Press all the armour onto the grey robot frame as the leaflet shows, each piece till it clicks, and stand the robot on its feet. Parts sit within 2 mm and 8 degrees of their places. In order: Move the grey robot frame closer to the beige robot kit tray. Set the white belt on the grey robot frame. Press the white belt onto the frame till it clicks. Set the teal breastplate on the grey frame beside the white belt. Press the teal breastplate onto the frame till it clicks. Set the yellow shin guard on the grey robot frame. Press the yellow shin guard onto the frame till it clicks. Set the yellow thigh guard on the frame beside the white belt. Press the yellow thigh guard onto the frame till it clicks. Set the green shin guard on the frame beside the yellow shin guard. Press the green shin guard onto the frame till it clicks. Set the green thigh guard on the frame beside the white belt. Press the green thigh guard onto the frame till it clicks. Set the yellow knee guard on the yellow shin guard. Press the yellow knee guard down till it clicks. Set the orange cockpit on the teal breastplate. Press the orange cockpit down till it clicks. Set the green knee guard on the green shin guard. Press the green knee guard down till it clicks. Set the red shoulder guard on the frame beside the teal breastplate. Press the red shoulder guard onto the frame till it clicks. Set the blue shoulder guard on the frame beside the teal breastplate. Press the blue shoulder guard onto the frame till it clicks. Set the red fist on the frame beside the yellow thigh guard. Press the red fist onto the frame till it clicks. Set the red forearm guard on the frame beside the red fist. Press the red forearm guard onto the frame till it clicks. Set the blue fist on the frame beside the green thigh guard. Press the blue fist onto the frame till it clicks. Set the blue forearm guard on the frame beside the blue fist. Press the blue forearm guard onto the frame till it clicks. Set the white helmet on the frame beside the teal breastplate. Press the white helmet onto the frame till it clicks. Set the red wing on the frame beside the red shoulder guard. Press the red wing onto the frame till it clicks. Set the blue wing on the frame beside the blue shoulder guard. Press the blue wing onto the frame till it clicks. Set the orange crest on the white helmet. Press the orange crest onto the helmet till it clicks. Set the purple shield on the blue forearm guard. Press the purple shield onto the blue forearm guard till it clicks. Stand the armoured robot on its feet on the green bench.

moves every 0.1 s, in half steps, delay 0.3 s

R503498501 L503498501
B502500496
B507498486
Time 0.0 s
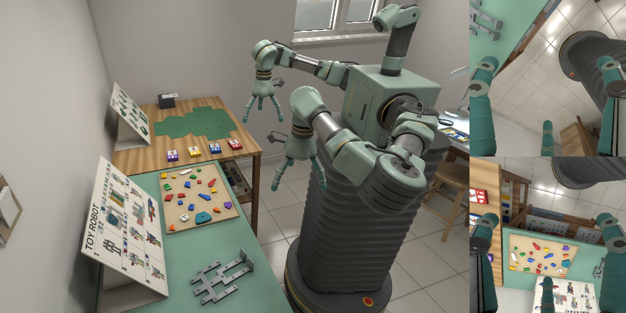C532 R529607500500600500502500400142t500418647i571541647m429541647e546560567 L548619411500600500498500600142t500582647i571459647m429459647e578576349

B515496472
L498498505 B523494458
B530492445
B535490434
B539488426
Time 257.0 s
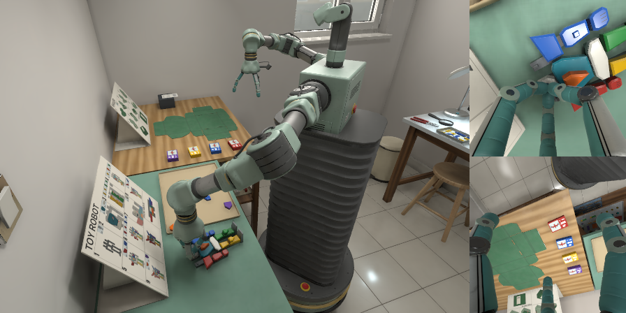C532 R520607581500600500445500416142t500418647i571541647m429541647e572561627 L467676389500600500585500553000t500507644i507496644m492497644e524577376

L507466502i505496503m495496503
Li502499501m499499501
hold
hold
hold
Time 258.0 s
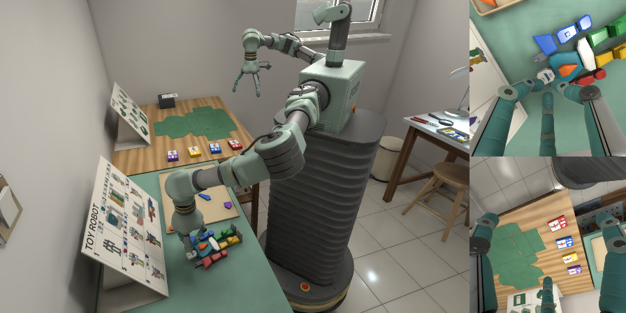C532 R520607581500600500446500416142t500418647i571541647m429541647e573561627 L467667389500600500585500553012t500514647i512493647m488493647e529576375

Lt500532494i528484493m472484493
Lt500517495
hold
hold
hold
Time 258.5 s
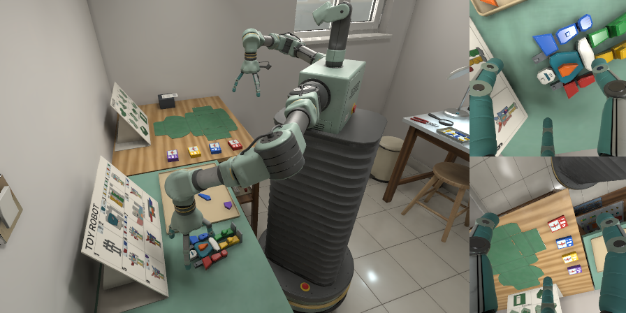C532 R520607581500600500445500416142t500418647i571541647m429541647e573561627 L467667388500600500585500553137t500576649i566461648m434462648e529576375

L504498509501492502500t500488500i493504500m507504500
L504498520501482504500t500487500i490506500m510506500
L507498534502476506500t500488500i491506500m510506500
L507496545502472506500t500492499i491505499m509505499
L508496555502472506500t500494500i491505500m509505500
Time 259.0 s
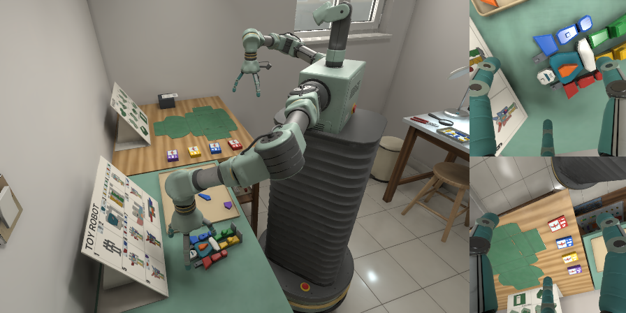C532 R520607581500600500446500416142t500418647i571541647m429541647e573561627 L467667389500600500584500554138t500577647i567461647m433461647e529576375

L508496564502470506500t500495500i491505500m510506500
L508498570502470506500t500494500i490506500m510506500
L509498574502468506500t500493500i491506500m510506500
L508498576502468506500t500492500i491505500m510506500
L508498576503466507500t500492500i490506500m510506499e478514509
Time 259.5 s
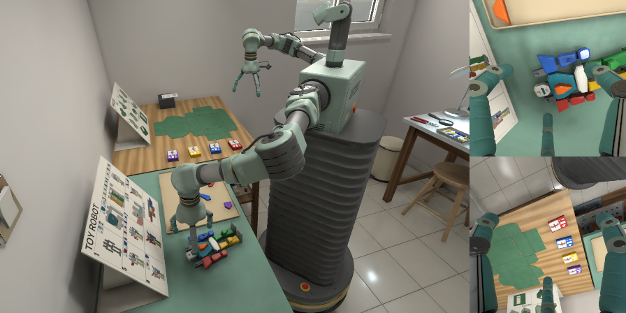C532 R520607581500600500445500416142t500418647i571541647m429541647e573561627 L468667397496600501574502568110t500565647i554469647m447469647e529576374

L508498576501464508500t500492500i490506497m510506495e476516509
L510498575501464508500t500492500i490506493m510506491
L508496576501462508500t500492500i490506488m511506487
L510498575500462506500t500489495i490506488m510506490
L508498576498460507500t500488492i490505492m510505494
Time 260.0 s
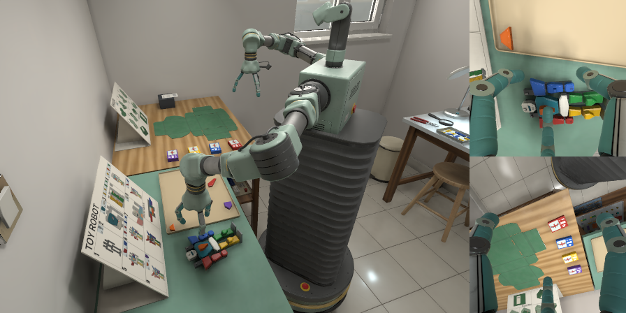C532 R520607581500600500445500416142t500418647i571541647m429541647e572561627 L468667411492600501557504582080t500554647i540477646m462478645e526577376

L509498578498460507500t500488489i491505496m508504498
L509498578499458509500t500487490i497501499
L511498577499458509500t500490493i496502500m503502500
L511498577499458509500t500492497
L508498576497458508500t500495499
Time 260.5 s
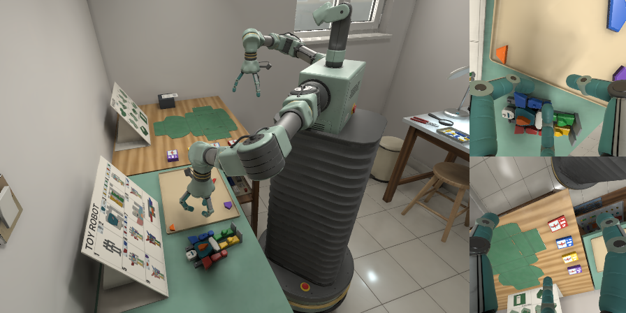C532 R520607581500600500445500416142t500418647i571541647m429541647e572561627 L469667428487599497531507595043t500535638i523487633m478487633e519579379

L508498576497460508500t500499501
L509498578496460506500t500502500i493504496m507504496
L509498578496460506500t500498500i499501500m499500500
L509498578496460506500m499500500
L509498578496462506500e424516579
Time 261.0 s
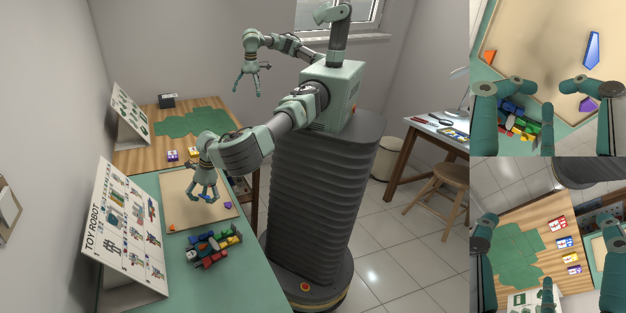C532 R520607581500600500445500416142t500418647i571541647m429541647e572561627 L471667442483598491503509600033t500526633i521488633m480488633e507582386

L509498578496464506500e426514585
L509496578496464506500i501499500
L506498577494466507500
L508500576493466505500
L508502576495468504500
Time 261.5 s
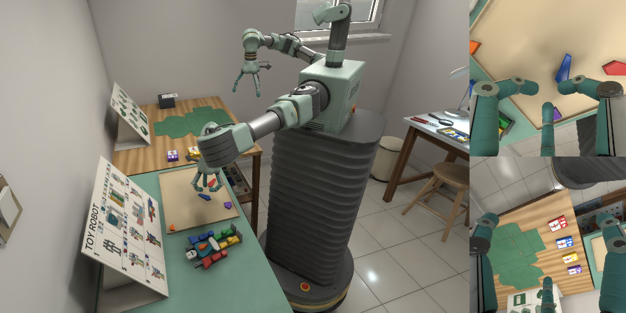C532 R520607581500600500445500416142t500418647i571541647m429541647e572561627 L472668457483597484477512597030t500524633i519489633m480489632e493586400

L508506576495468504500
L508510574495470504500
L507516568495472504500
L506520560495472504500
L506524549497476503500
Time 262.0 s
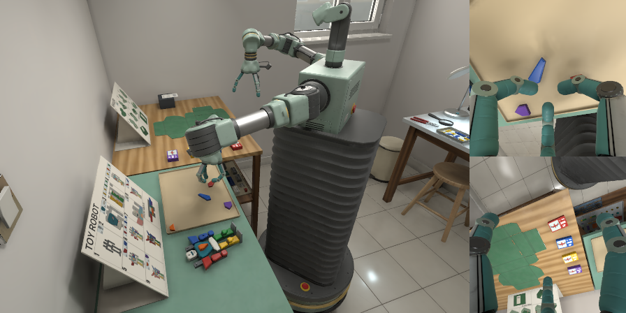C532 R520607581500600500445500416142t500418647i571541647m429541647e572561627 L473668471484596477457514589030t500524633i520488633m480489632e481589417

L506526536496482501500
L504524522498488501500
L504520511
hold
L503506501
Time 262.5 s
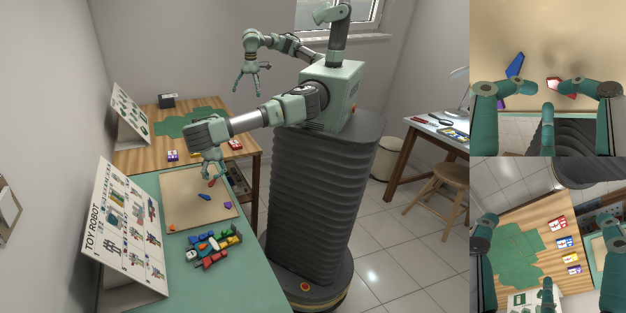C532 R520607581500600500446500416142t500418647i571541647m429541647e572560627 L473673482487595471441516579030t500524633i520488633m480489632e475594432

hold
hold
hold
L504510499
L503522497500502500500
L505532496
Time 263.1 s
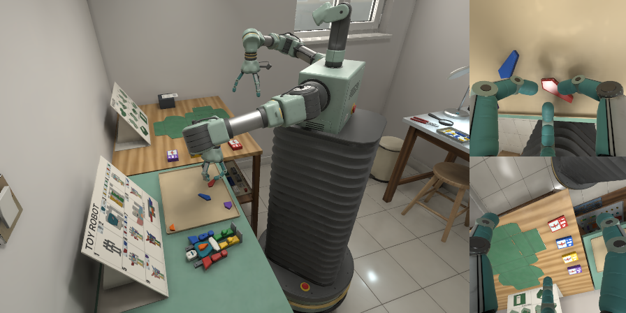C532 R520607581500600500446500416142t500418647i571541647m429541647e572560627 L473676483487595471440516578030t500524633i520488633m480489632e475596434

L504532499
L504526499
L503518501
L502510499
hold
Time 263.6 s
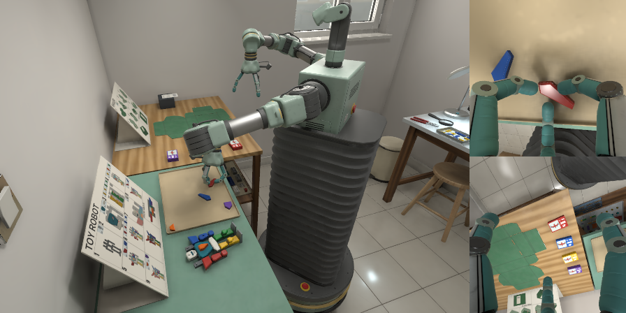C532 R520607581500600500445500416142t500418647i571541647m429541647e572561627 L474680483487595471440516579030t500524633i520488633m480489632e476599434

hold
Lt500496501i496502500m503502501
Li496503500m504502501
Lt500496500i496503500
Lt500496500i496503500m504503500
Lt500500499i499501499m501501499
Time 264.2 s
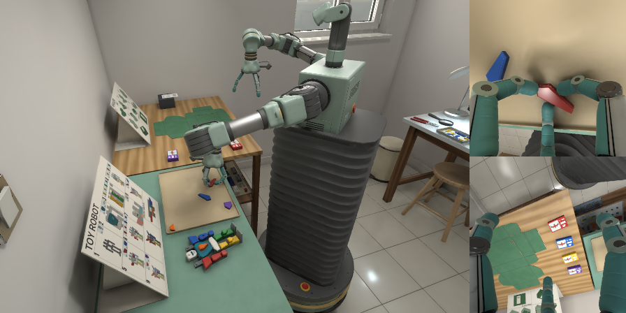C532 R521607581500600500446500416142t500418647i571541647m429541647e572561627 L473682483487595472440515579029t500522632i520488633m480489632e476600435

Lt500498498i496502497m504502497
Lm505503496
L502496499t500497498m505503497
L504490499t500497499i498501499m504504498
L504480499
L504472499t500498500i500500501m501504499
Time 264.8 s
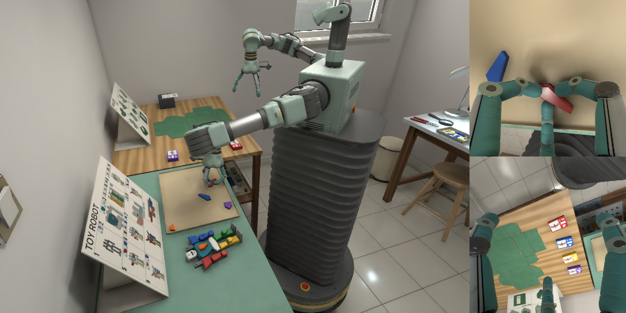C532 R520607581500600500445500416142t500418647i571541647m429541647e572561627 L474682483487595471440516579022t500520632i515492631m483490632e476600435

L502474499
Lm500504499
hold
hold
L503496501
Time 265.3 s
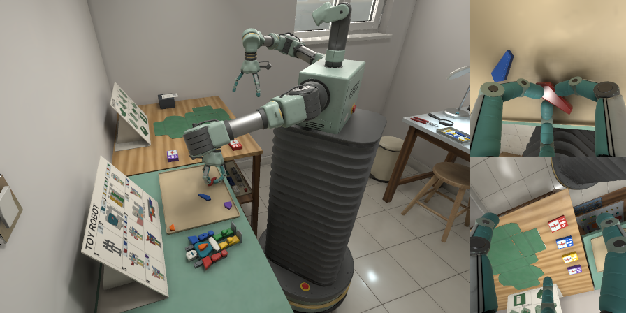C532 R520607581500600500446500416142t500418647i571541647m429541647e572560627 L474680483487595471440516579020t500520633i513492630m484490632e476599434

hold
L502490499
L503478497500498500500
L501464487500486500500
L501452474500466500500
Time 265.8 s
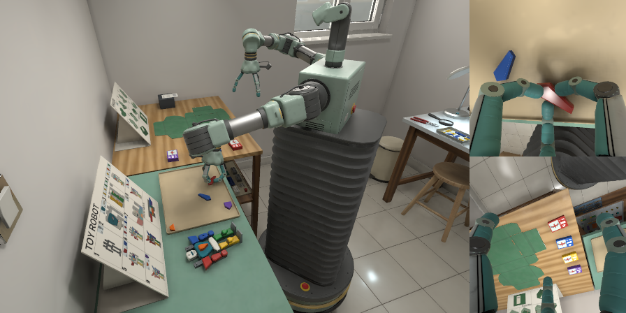C532 R520607581500600500446500416142t500418647i571541647m429541647e572561627 L474679483487595471440516579020t500520633i513492631m483490633e476598434

L500450455501446502500
L499452436501434502500
L497462420498430501500
L497474409498426501500
L497484405498424501500
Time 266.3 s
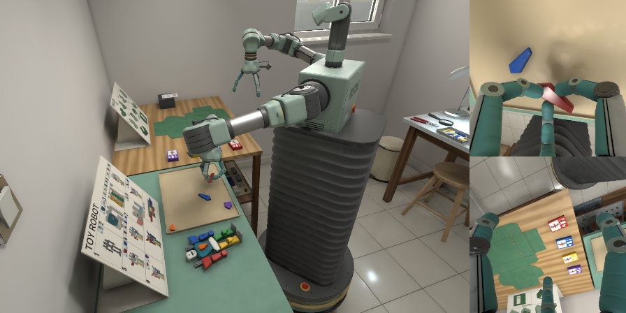C532 R520607581500600500445500416142t500418647i571541647m429541647e572561627 L474673480491595470430516570020t500520633i513492631m483490633e476595430

L496490403498420501500
L496494403498418501500
L496494403498414501500
L496496403498410501500
L496496403500408500500
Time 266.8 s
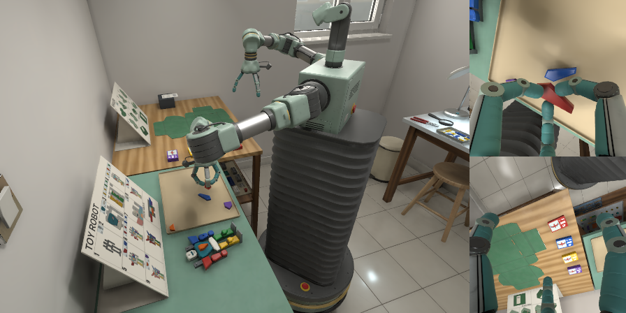C532 R520607581500600500446500416142t500418647i571541647m429541647e572561627 L473668461508595469404515523020t500520633i513492631m483490633e483592415

L498496402500406500500
L497496400500404500500
L497496400498402501500
L497496400498400501500
L497498400498400501500
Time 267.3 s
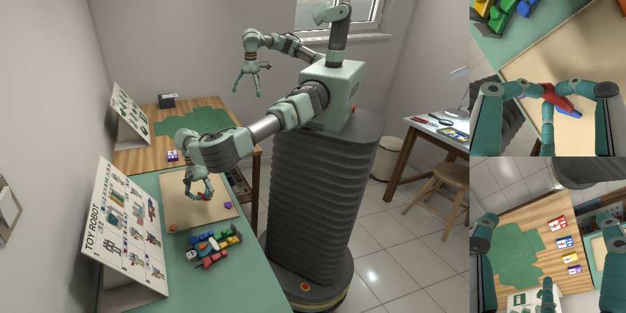C532 R520607581500600500446500416142t500418647i571541647m429541647e572561627 L472668442525595479408516463020t500520633i513492631m483490633e493589400

L497496400500400500500
L499496399500400500500
L499496399500402500500
L499496399500404500500
L500496401500408500500
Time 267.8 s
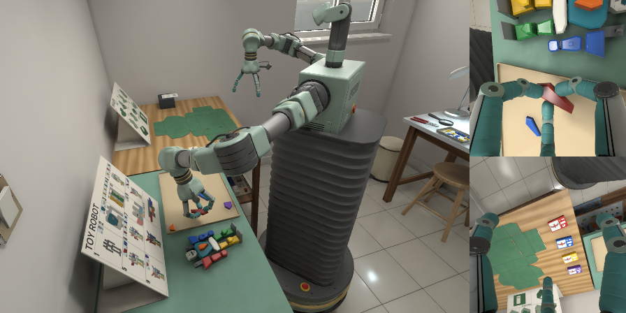C532 R520607581500600500446500416142t500418647i571541647m429541647e573561627 L472668423533594498452515414020t500520633i513492631m483490633e505583388

L500496401500412500500
L502498400500414500500e536486477
L502500400500418500500
L500504401500422500500
L501510405500424500500
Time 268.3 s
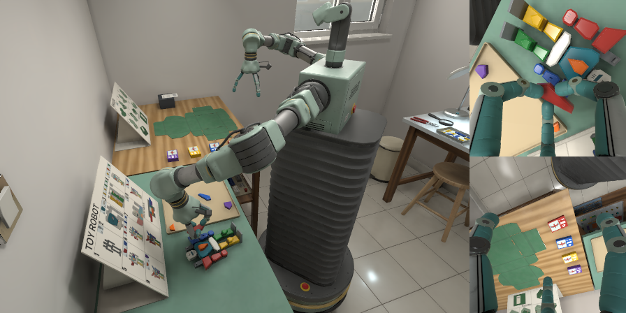C532 R520607581500600500446500416142t500418647i571541647m429541647e573561627 L471668404528594518513515402020t500520633i513492631m483490633e514577382

L500518408500426500500
L501528420500430500500
L503536437500436500500
L502538456498450501500
L503536475
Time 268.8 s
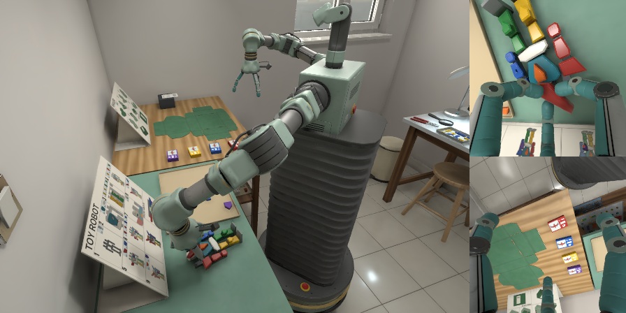C532 R520607581500600500446500416142t500418647i571541647m429541647e573561627 L471670386516594531561515422020t500520633i513492631m483490633e520575379

L502526489498486501500
L502514495
hold
hold
hold
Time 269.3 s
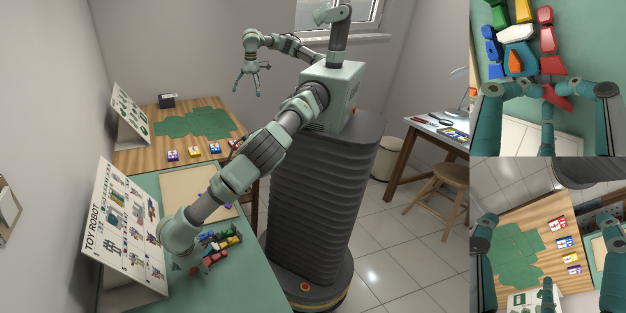C532 R520607581500600500446500416142t500418647i571541647m429541647e573561627 L471677378507594533579515441020t500520633i513492631m483490633e518577379

L505500502502502499500
L505502502506504498500
L505504502
L503506501504504499500
L503506501
L503508501
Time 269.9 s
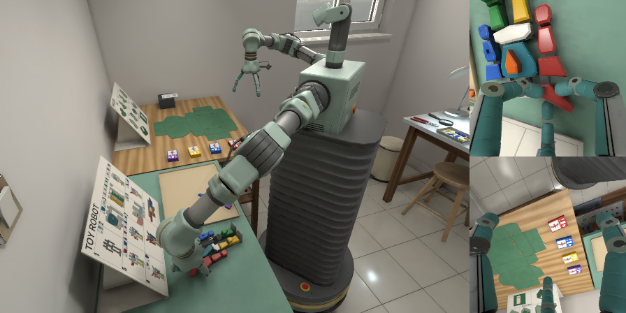C532 R520607581500600500445500416142t500418647i571541647m429541647e573561627 L471678378508594534579515440020t500520633i513492631m483490633e518578380

hold
hold
hold
hold
Lt500499499m501501499
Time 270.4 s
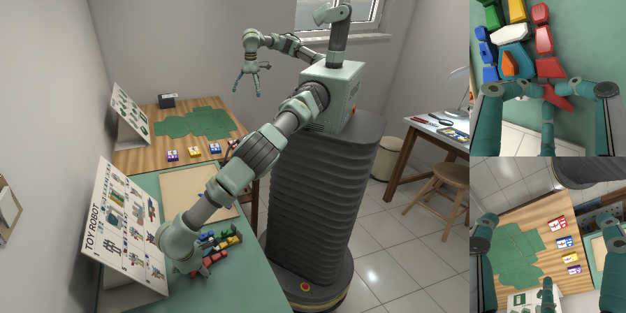C532 R520607581500600500446500416142t500418647i571541647m429541647e573561627 L471680378509593535578516439020t500520633i513492631m483490633e516580381

Lt500501500m501500500
Lt500502500i501499500m499499500
Lt500503500i503498500m497499500
Lt500504500i504498500m496498500
Li505497501m497499500
Lt500501500i504498501
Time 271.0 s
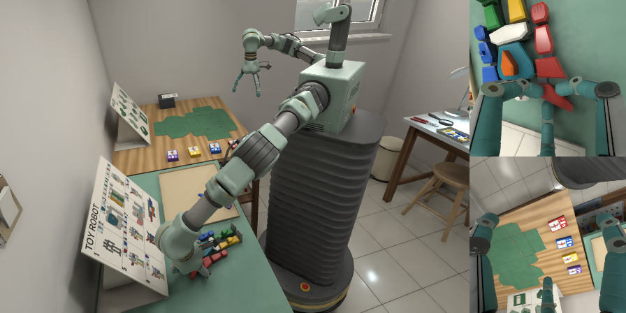C532 R520607581500600500445500416142t500418647i571541647m429541647e573561627 L471680378509593535578516439021t500520633i513492631m483490633e515580381

Li503498501
L503494501i502499501
L503490501
L503484501
L503480501
L503480501
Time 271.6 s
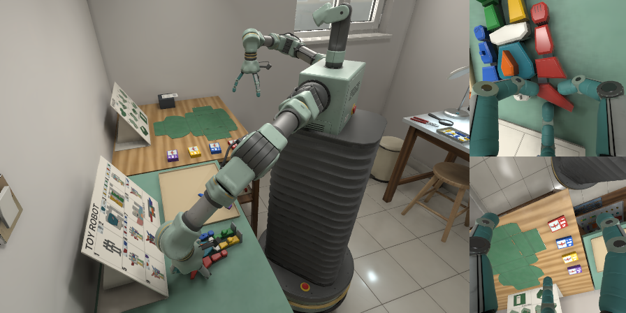C532 R520607581500600500446500416142t500418647i571541647m429541647e573561627 L471680378509593535578516439030t500524633i519489632m480489633e515580381

hold
hold
hold
hold
L504496500494496500500t500494500i496502501m505502500
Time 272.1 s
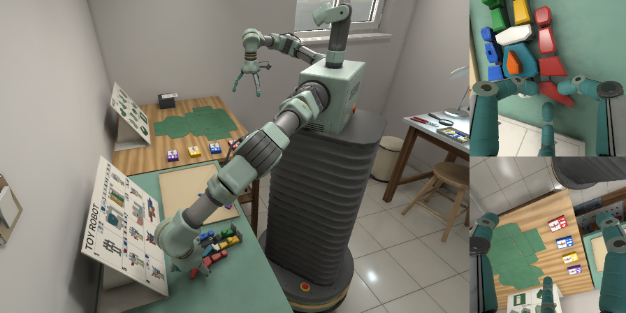C532 R520607581500600500446500416142t500418647i571541647m429541647e573561627 L471678378509593535578516440030t500524633i520489632m480489633e517579380

L505496502486490503500
L504496505481486505500i496502500m505502500
L503498507479486506500t500496500i495503500m505503500e525484486
L503498507478486504500t500497500i495503500m504503500
L501498508478486504500t500496500m504503500
L503498507477486502500t500496500i495503500m505503500
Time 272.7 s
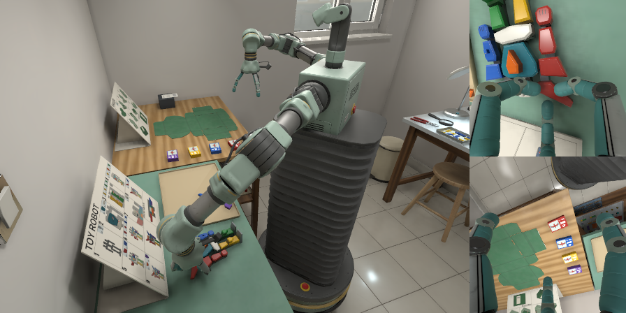C532 R520607581500600500446500416142t500418647i571541647m429541647e573561627 L471678378508594532580514441022t500519633i517490633m483490633e519577379

L501498508477486502500t500495500i495503500m505503500
L502498510477486502500t500495500i495503500m505503500
L501498508478486504500t500495500i495503500m505503500
L502498510477486502500t500495499i495503499m505503499
L501500508477486502500t500495499
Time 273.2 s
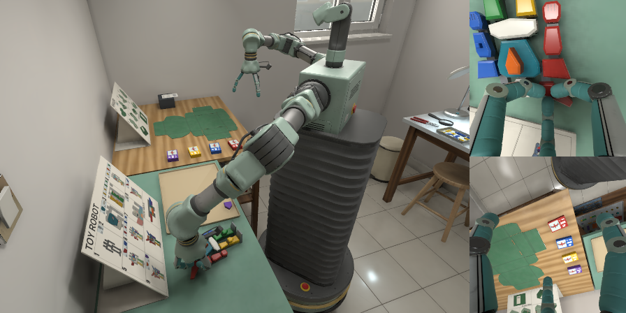C532 R520607581500600500445500416142t500418647i571541647m429541647e573561627 L471678379503599517585507448008t500513633i510494633m490494633e523573377

L503504507t500497498i496503497m504502497
L501510504490494502500t500497498i495503497m505502497
L503516501
L503522501i495503497
L504528500m505502497
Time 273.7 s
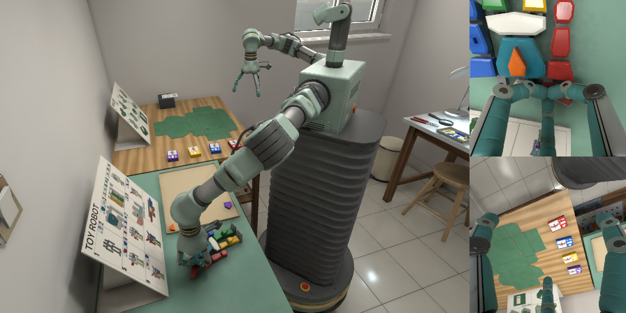C532 R520607581500600500445500416142t500418647i571541647m429541647e573561627 L471679381500600502590501455000t500508633i507496634m493496634e522571378

L504532500t500491494i487507490m513506490
L504532499t500485489i480511482m520510482
Lt500482487i476513477m524512477
L506516498
L504504499
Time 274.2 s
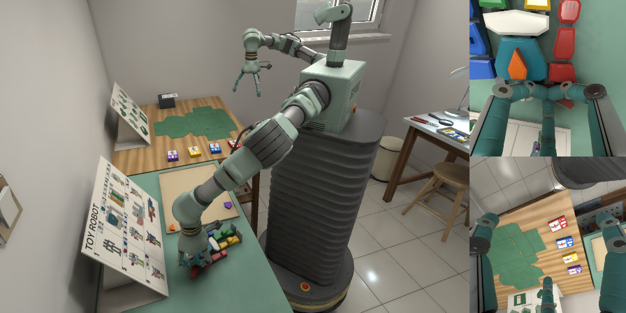C532 R521607582500600500445500416142t500418647i571541647m429541647e572561627 L471680381499600500590501457000t500507632i507497632m493498632e521572378

L504488499t500484488
L504472499
L504452499499500498500t500484487
L504438500
L505446502
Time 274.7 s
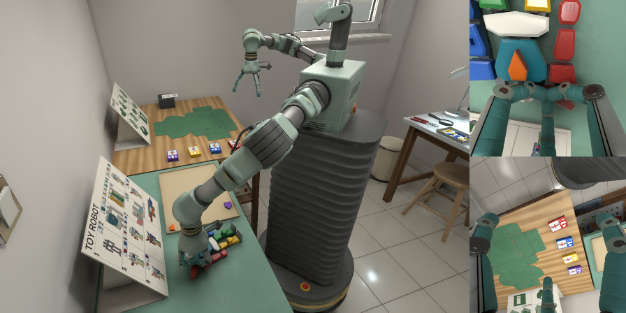C532 R521607582500600500446500416142t500418647i571541647m429541647e572561627 L471680381499600500590501456000t500506631i505497632m494497631e521571378

hold
hold
hold
hold
Lt500487489i481511482m519511482
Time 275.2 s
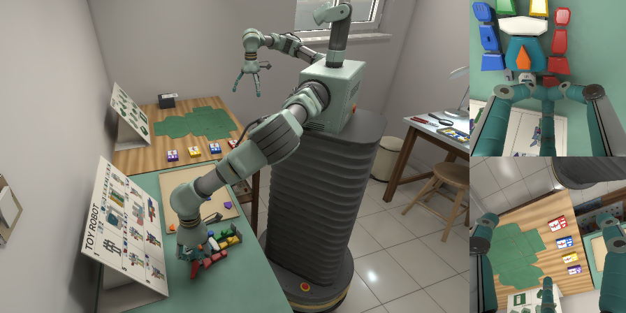C532 R521607581500600500446500416142t500418647i571541647m429541647e573561627 L471672381500600500590500456000t500506632i505497632m494497632e525567377

L504492505t500490491i484509485m516508485
L504484516500502500500t500502497i496501493m504501493
L503480531503512501500t500514500i511492499m490492499e506498498
L504480548504530500500t500519502i516489501m484489501e504500499
L504482565506546500500t500517504e500502500
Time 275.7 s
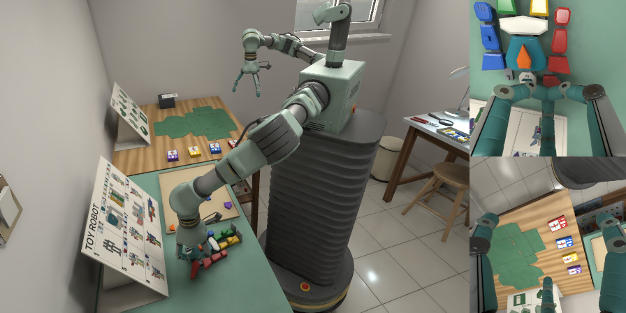C532 R520607581500600500446500416142t500418647i571541647m429541647e573561627 L471671381500600500590500456000t500506632i505497632m494497632e525567377

L503486580508558499500t500508501e489504504
L503490591510564498500i504498501m497498501e481508507
L505492595509568496500i501500500m499500500e474514510
L504494597511570496500t500499500i500501500m500501500e470518512
L504496597511574496500e465524514
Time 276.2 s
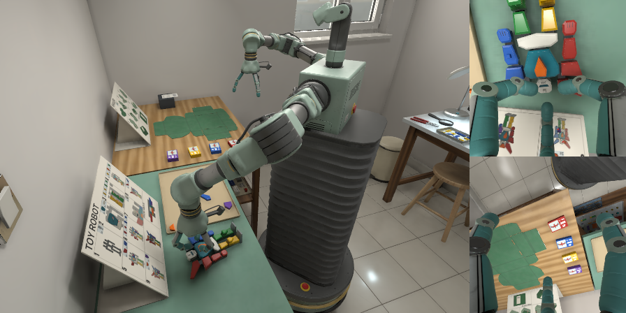C532 R520607581500600500445500416142t500418647i571541647m429541647e573561627 L471669388500600502582501443030t500524633i519488632m481488632e526566377

L504498597510578494500e461532515
L504498597510582492500t500499500i499501500m501501500
L502498598509584490500
L503496600509586490500
L504496599506586489500
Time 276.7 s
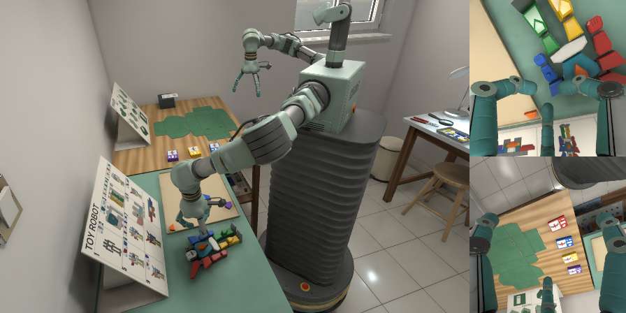C532 R520607581500600500445500416142t500418647i571541647m429541647e573561627 L471668409506599508543505410033t500524632i521487633m479488632e521569379

L504496599506586489500
L504498597505584490500
L502498598502582489500
L503500600502578489500
L503500600500574489500
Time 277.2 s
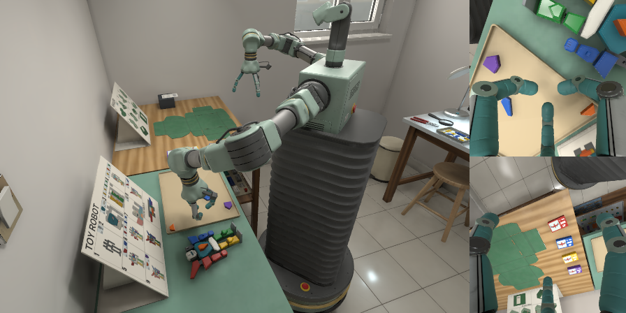C532 R520607581500600500446500416142t500418647i571541647m429541647e572561627 L472668428518598507487509401031t500523632i520488633m480488632e510578384

L504506599498570490500
L505512595498568490500
L506520586497562493500
L504526571497556493500
L503530552498544494500
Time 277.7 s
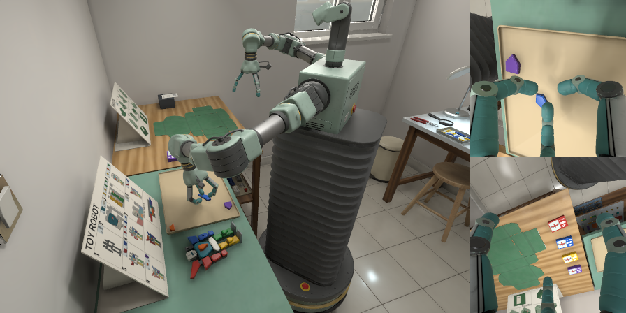C532 R520607581500600500445500416142t500418647i571541647m429541647e572561627 L472668447526596496440513421031t500523632i520488633m480488632e498590395

L504530533499528496500
L504524516
hold
hold
L503500501
